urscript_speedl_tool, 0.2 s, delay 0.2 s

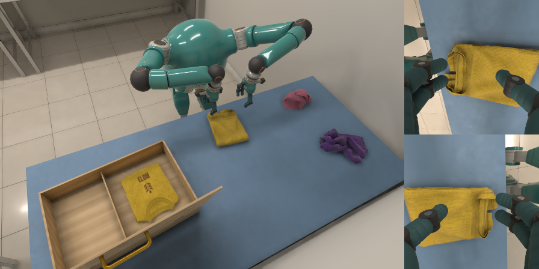R 83 863 776, -4 99 11, -32 -12 94, 58, tips 0 -38 145, 12 37 147, -12 37 147. L 257 858 830, -4 99 10, 30 11 -95, 58, tips 0 38 145, 12 -37 147, -12 -37 147. Base. Camera 1030, 4 82 57, 100 -5 0

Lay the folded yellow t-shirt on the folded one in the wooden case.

speedl(in_tool([0.039, -0.062, -0.067, 0.06, 0.01, 0.00]), a=5) # right
rq_move(98) # right
set_thumb([0.000, -0.021, 0.000]) # right
set_index([0.000, 0.018, 0.000]) # right
set_middle([0.000, 0.018, 0.000]) # right
speedl(in_tool([0.027, 0.061, -0.069, -0.08, 0.01, 0.00]), a=5) # left
rq_move(98) # left
set_thumb([0.000, 0.021, 0.000]) # left
set_index([0.000, -0.016, 0.000]) # left
set_middle([0.000, -0.016, 0.000]) # left
set_base([0.000, 0.000, 0.00])
